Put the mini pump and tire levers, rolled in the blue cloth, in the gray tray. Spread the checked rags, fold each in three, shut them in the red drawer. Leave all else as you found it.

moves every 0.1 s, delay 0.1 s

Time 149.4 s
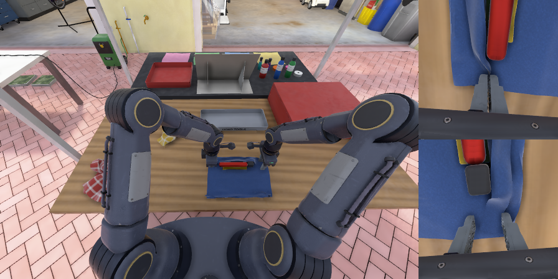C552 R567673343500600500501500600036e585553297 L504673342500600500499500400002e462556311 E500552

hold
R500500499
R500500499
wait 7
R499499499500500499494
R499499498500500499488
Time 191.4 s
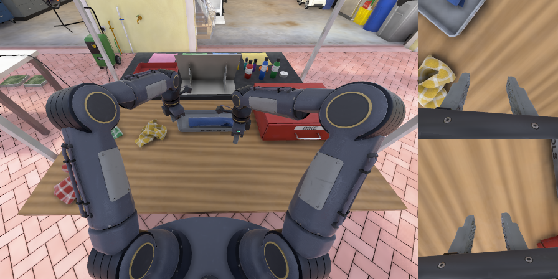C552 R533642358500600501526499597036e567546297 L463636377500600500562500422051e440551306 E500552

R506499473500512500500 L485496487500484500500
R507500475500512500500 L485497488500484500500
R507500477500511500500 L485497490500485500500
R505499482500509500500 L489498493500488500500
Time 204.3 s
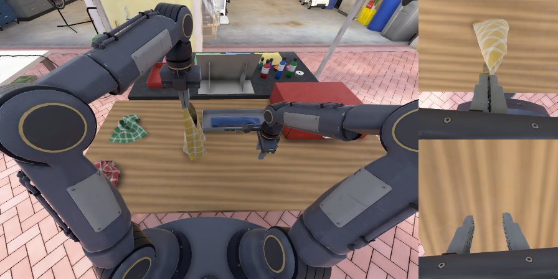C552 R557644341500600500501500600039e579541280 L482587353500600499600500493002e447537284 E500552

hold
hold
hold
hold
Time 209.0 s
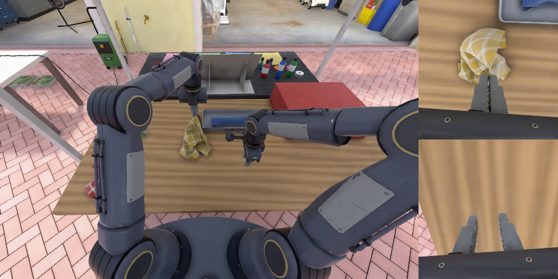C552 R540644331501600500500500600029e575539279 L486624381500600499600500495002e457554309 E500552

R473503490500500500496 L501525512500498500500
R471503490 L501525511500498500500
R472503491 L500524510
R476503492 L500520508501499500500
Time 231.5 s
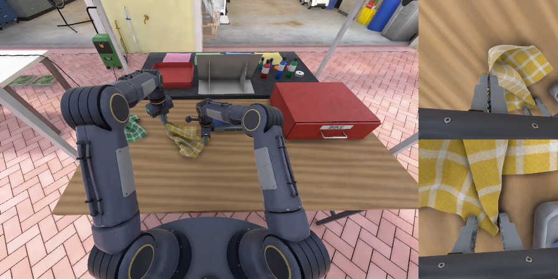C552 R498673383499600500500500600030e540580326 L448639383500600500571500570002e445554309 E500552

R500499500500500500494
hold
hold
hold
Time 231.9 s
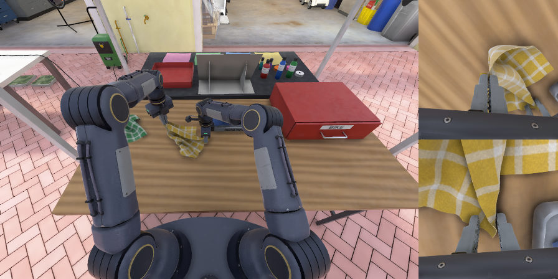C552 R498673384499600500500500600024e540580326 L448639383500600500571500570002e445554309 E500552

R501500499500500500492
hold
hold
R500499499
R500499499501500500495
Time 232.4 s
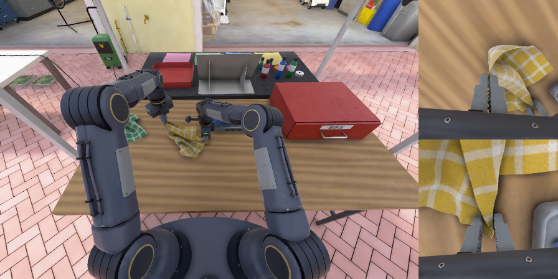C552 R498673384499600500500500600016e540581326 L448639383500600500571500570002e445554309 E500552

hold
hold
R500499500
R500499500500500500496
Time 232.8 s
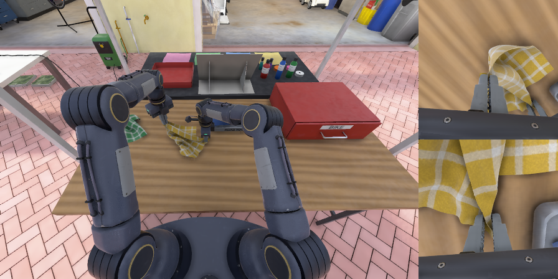C552 R498673384500600501500499600011e540580326 L448639383500600500571500570002e445554309 E500552

hold
R501500499500500500504
hold
R501500500500500500495
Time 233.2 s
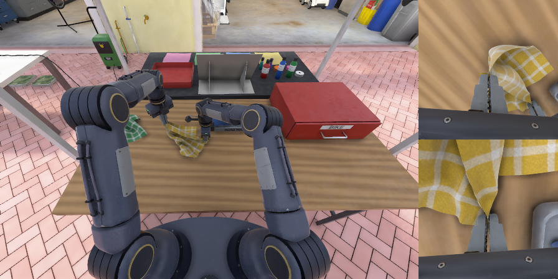C552 R498673384500600500500500600004e540580326 L448639383500600500571500570002e445554309 E500552

hold
hold
hold
R500499499
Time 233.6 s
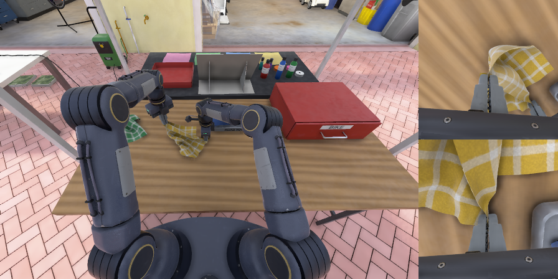C552 R498673384500600500500500600002e540581326 L448639383500600500571500570002e445554309 E500552

hold
hold
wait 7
R501490498 L501495498500498500500
R502480497 L501491497500496500500
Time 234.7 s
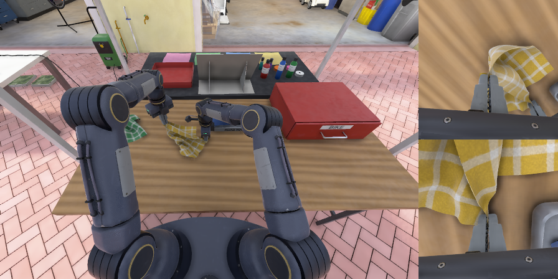C552 R498673384500600500500500600002e540581326 L448639383500600500571500570002e445554309 E500552

R503468495 L502485495500494500500
R504462493 L503483493500493500500
R505459492 L504481492500493500500
R506460491 L505480491500493500500
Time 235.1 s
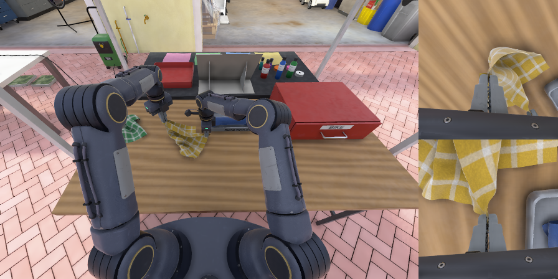C552 R499660382500600501500499600002e542574323 L448633381500600500565500576002e445551306 E500552

R507461490499501500500 L505480490500492500500
R508461489 L506480489500492500500
R510461488 L507479488500491500500
R511462487 L509478488500490500500
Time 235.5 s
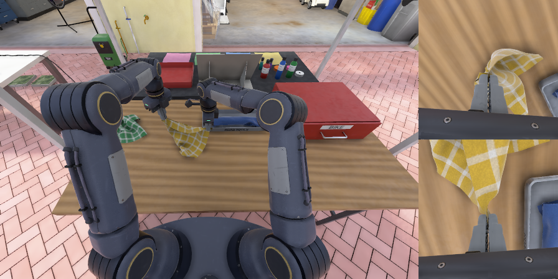C552 R502644378499600500501500600002e545564318 L450625378500600500556500583002e446548302 E500552

R513462485 L511476486500489500500
R514462484 L512476485500489500500
R515463483 L513476483500489500500
R515463481 L514476482499489500500
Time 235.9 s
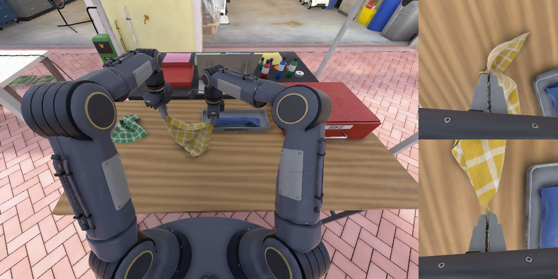C552 R507629373499600500501500600002e551556310 L454616372500600500542500591002e447543296 E500552

R517465479 L515476481499490500500
R518466479 L515477480500490500500
R518468478 L515479479500489500500
R517470477 L515481478500489500500
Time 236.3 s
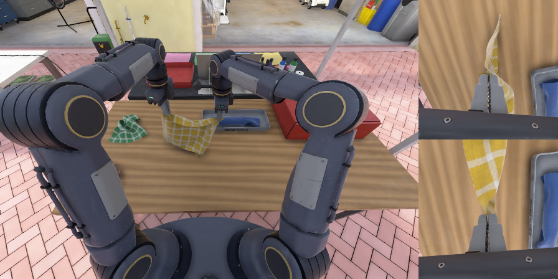C552 R514615365499600500501500600002e557548301 L460606365500600500528500596002e448539288 E500552

R517473476 L515483477500490500500
R518476475 L515486475500491500500
R518478472 L515487472500491500500
R517480470 L516488470500492500500
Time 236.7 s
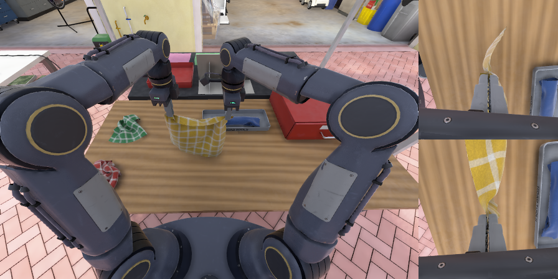C552 R521604355500600500501500600002e564542291 L466600355500600500515500599002e447536280 E500552

R518481467 L516489467500492500500
R518483466 L516490466499492500500
R515487471 L513493471499493500500
R510492479 L510495479500496500500
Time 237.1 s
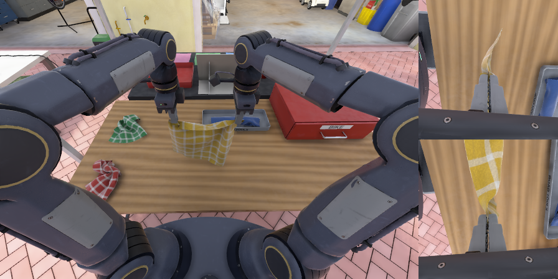C552 R528597342499600500501500600002e570537278 L473596342500600500503500600002e444533271 E500552

R505496489 L505498489500498500500
hold
hold
hold
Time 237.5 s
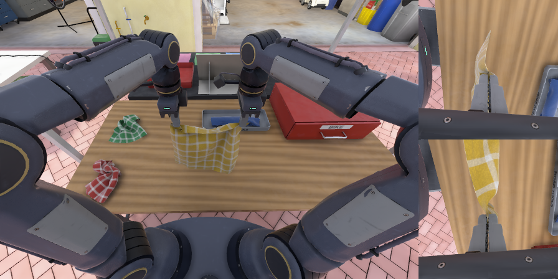C552 R530595338500600500501500600002e573536273 L475595339500600500500500600002e442532267 E500552

hold
hold
hold
L499500499
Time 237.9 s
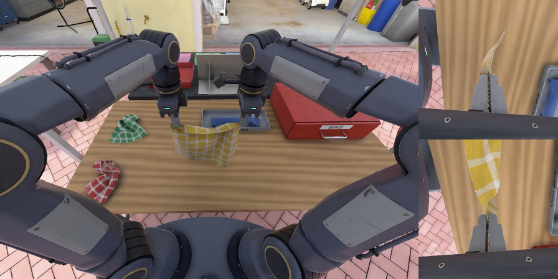C552 R530595338500600500501500600002e573536273 L475595339500600500500500600002e442532267 E500552

hold
hold
hold
L500499499
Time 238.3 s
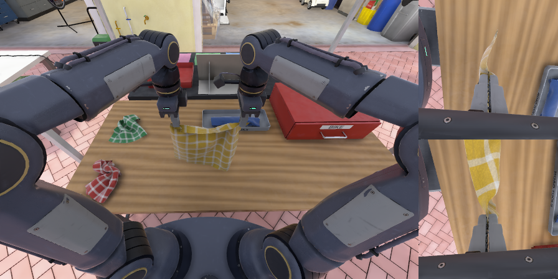C552 R530595338500600500501500600002e573536273 L474595339500600500501500600002e442532267 E500552

hold
hold
hold
hold
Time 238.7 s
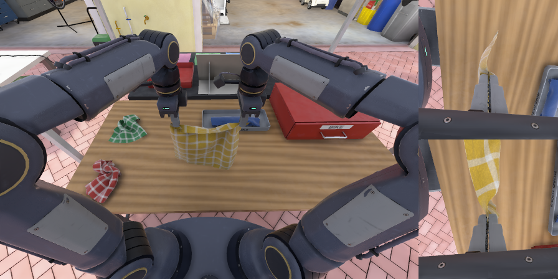C552 R530595338500600500501500600002e573536273 L474595339500600500501500600002e442532267 E500552

hold
hold
hold
hold
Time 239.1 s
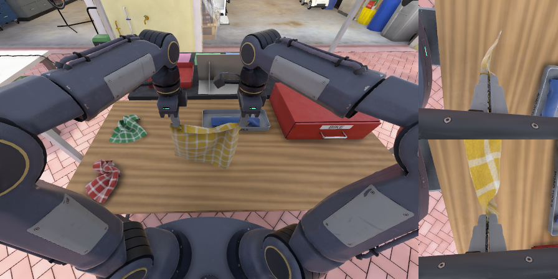C552 R530595338500600500501500600002e573536273 L474595339500600500501500600002e442532267 E500552

hold
hold
hold
hold
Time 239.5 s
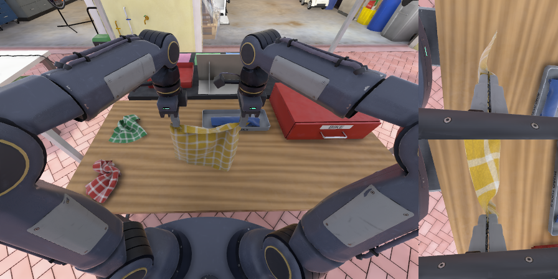C552 R530595338500600500501500600002e573536273 L474595339500600500501500600002e442532267 E500552

hold
hold
L499499499
R502499499 L497499499
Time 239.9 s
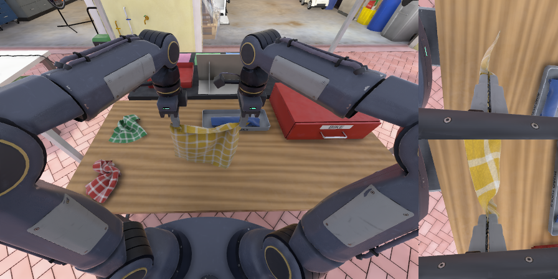C552 R530595338500600500501500600002e573536273 L474595339500600500501500600002e442532267 E500552

R503499499 L496499499
R504499499 L496500499
R504499499500499499500 L497500499
R504500499 L496499499
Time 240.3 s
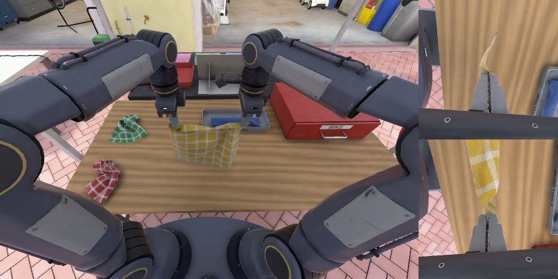C552 R531595338500600500501500600002e573536272 L473595339500600500501500600002e441532267 E500552

R503500499 L496499499
R503499499 L496499499
R503499499
hold
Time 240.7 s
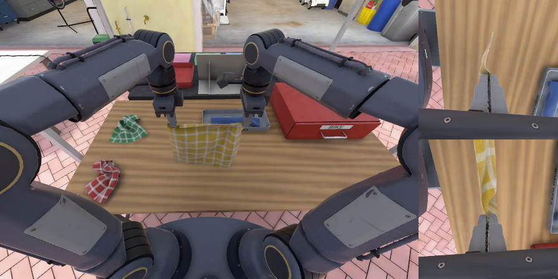C552 R532595338500600500500500600002e573536272 L472595339500600500501500600002e441532267 E500552

L499500498
hold
hold
L500499499
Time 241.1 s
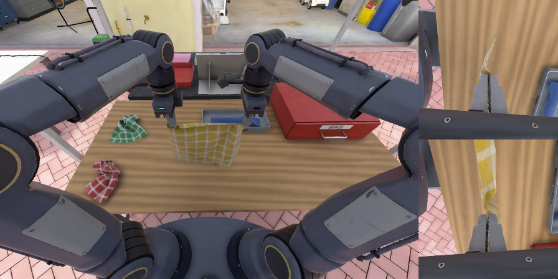C552 R532595338500600500500500600002e573536272 L471595338500600500501500600002e440532267 E500552

B500498500
B500489500
B500475500
B499460501
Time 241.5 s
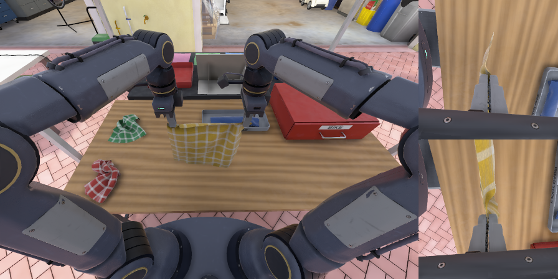C552 R533595338501600500500500600002e573536272 L472595339501600500501500600002e441532267 E500552

B499449501
B499441501
B500437500
B499436500
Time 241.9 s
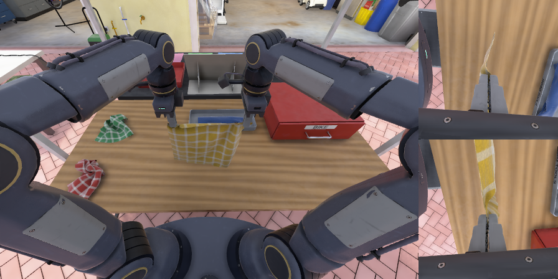C552 R533595338500600500500500600002e570536272 L472595338500600500501500600002e438532267 E500552

B499442500
B499451501
B500463501
R497499499 B500476500
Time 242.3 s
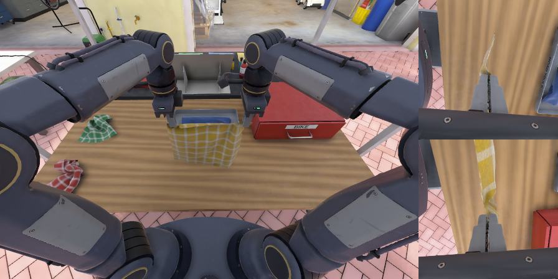C552 R532595338500600500500500600002e572536272 L471595338500600500501500600002e440532267 E500552

hold
hold
hold
hold
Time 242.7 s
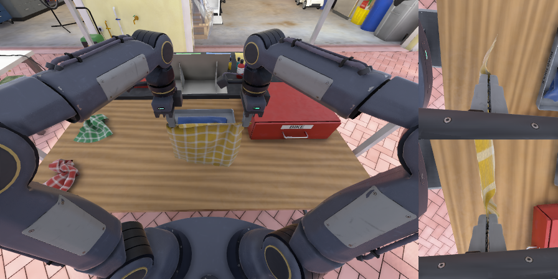C552 R532595338500600500500500600002e573536272 L471595338500600500500500600002e441532267 E500552

hold
hold
hold
hold
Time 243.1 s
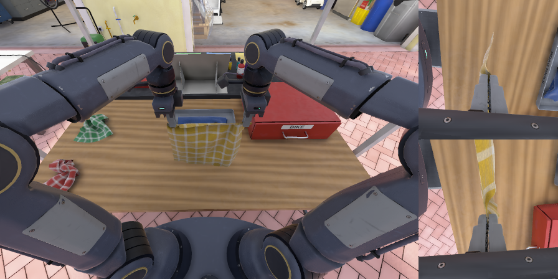C552 R532595338500600500500500600002e573536272 L471595338500600500501500600002e440532267 E500552

hold
hold
hold
hold
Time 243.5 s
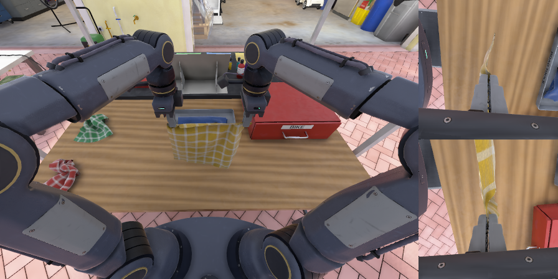C552 R532595338500600500500500600002e573536272 L471595338500600500501500600002e441532267 E500552

hold
hold
hold
hold
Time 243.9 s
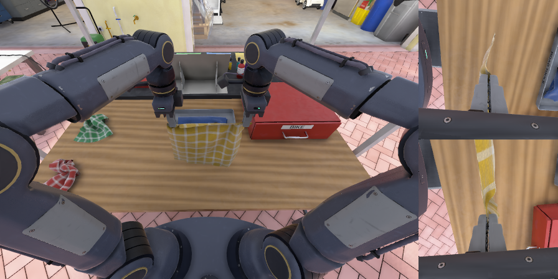C552 R532595338500600500500500600002e573536272 L471595338500600500501500600002e440532267 E500552

hold
hold
hold
hold
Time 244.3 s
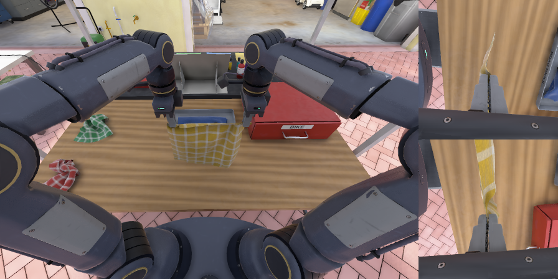C552 R532595338500600500500500600002e573536272 L471595338500600500501500600002e440532267 E500552

hold
hold
hold
hold
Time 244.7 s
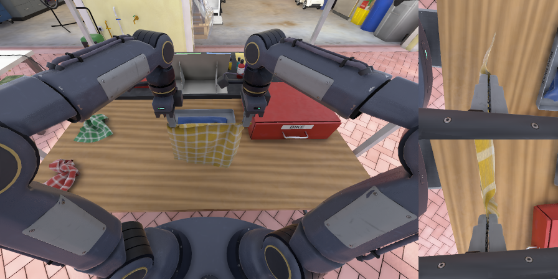C552 R532595338500600500500500600002e573536272 L471595338500600500501500600002e440532267 E500552

R500499500 L500499500
R500499507 L500499507
R499500517 L500500517
R499501527 L501501527
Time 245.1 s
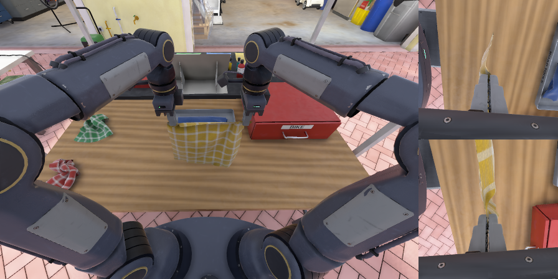C552 R532595340500600500500500600002e573536273 L472595341500600500500500600002e441532268 E500552

R499501534 L501501534
R499500535 L501501536
R499500535 L501501535
R499501534501501500500 L501501534
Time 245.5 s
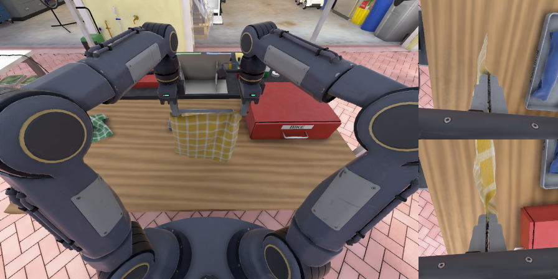C552 R532596354500600499500501600002e569539284 L472596355500600499500501600002e449535278 E500552

R499502533 L500501533
R499502533 L500502533
R500502532 L500502533
R500502534 L500502535
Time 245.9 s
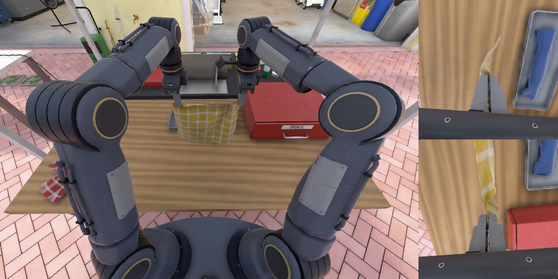C552 R532596368500600500501500600002e564545295 L472597369500600499501501600002e455540290 E500552

R500503535 L500503535
R499504536 L500504535
R500505533 L500505533
R500506525 L499506525
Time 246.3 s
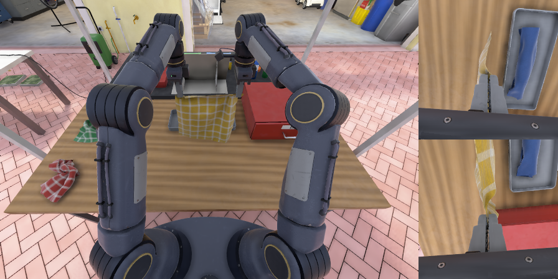C552 R532598383500600500501500600002e557554308 L473598383500600499501501600002e460551305 E500552

R500506517 L499507517
R499508508 L500508508
R499511502 L500510502
R500513498 L500513498
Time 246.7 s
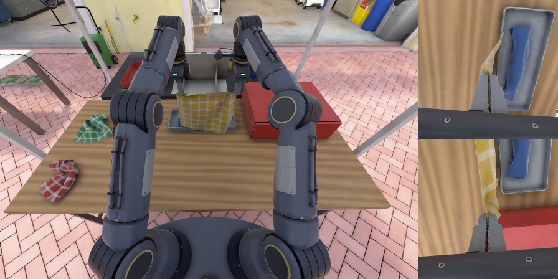C552 R532602390500600500501500600002e552562316 L473602390500600500501500600002e461560314 E500552

R501513497 L500514497
R500514493 L500514493
R500514487 L500513487
R500512481 L500512481
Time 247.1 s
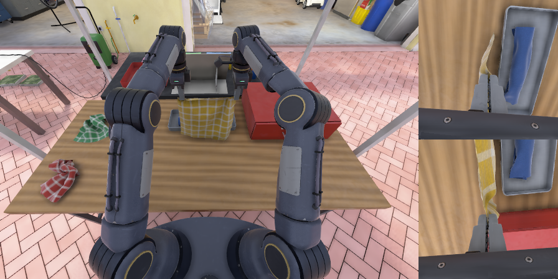C552 R532608388500600500501500600002e555560314 L473608389500600500501500600002e461558312 E500552

R500512477 L500512476
R500513475 L500512475
R500514474 L499514474
R500515475 L499516475
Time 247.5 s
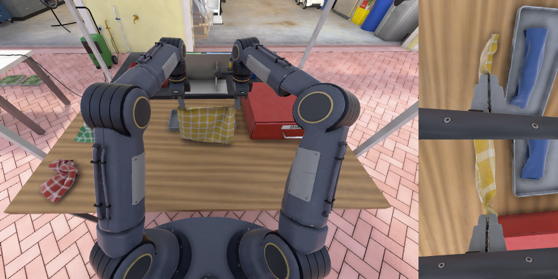C552 R532613379500600500501500600002e561553307 L473613380500600500500500600002e459549303 E500552

R500515477 L500516477
R500517477 L500517478
R500518477 L500518477
R500519478 L500518477
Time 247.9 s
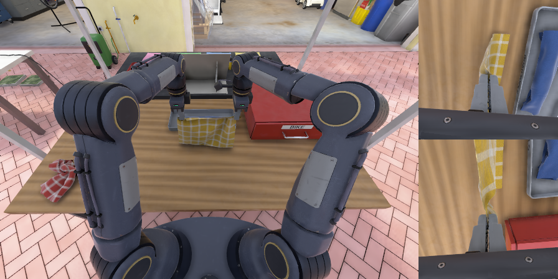C552 R532620370500600500501500600002e565549301 L472620371500600500500500600002e457544296 E500552

R500520477 L500519477
R500519477 L500520477
R500520477 L500520477
R501520476 L499521476
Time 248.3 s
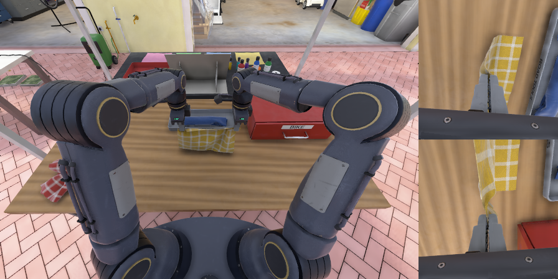C552 R532629361500600500501500600002e567546296 L473629362500600500501500600002e455541291 E500552

R500521476 L499521476
R500520477 L500520477
R500521476 L500520476
R500519476 L500520477
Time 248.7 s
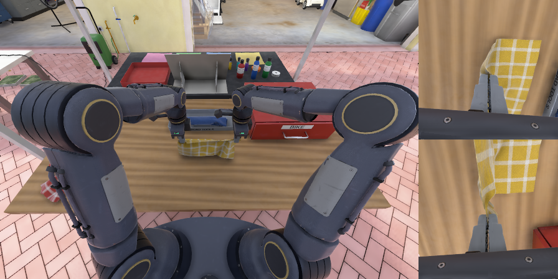C552 R532638352500600500501500600002e569544293 L472638352500600500500500600002e454539288 E500552

R500519476 L500520476
R499520476 L500519476
R499520476 L500519476
R500519476 L500520476
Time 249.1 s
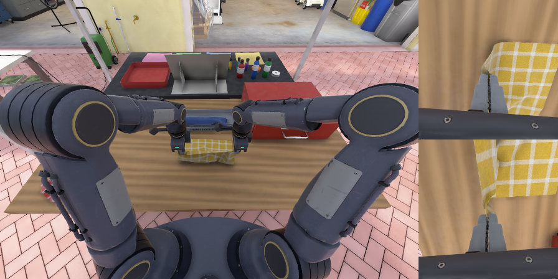C552 R532646342500600500501500600002e570543291 L472646343500600500501500600002e454538285 E500552

R500520476 L500520475
R500520476 L500520475
R500520475 L500519476
R500519475 L499519476
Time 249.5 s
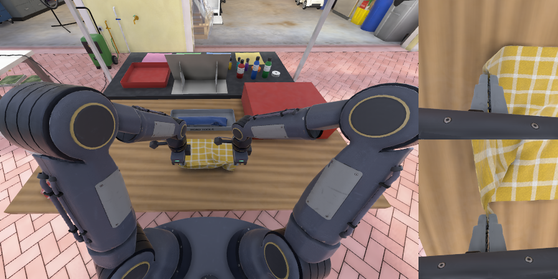C552 R531654334500600500501500600002e569542290 L472653335500600500501500600002e454537284 E500552

R500517476 L499518477
R500516477 L500517477
R500516478 L500516477
R500516478 L500516477
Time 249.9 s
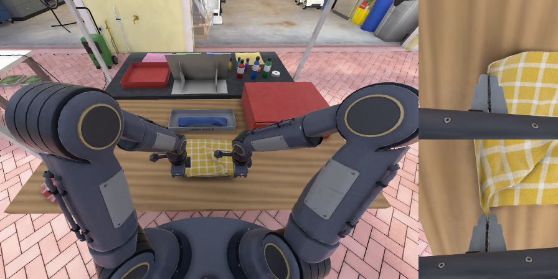C552 R531662323500600500501500600002e568542290 L472662324500600500501500600002e456537285 E500552

R500515478 L500515478
R500514478 L500514479
R500513480 L500512480
R500509485 L500509484
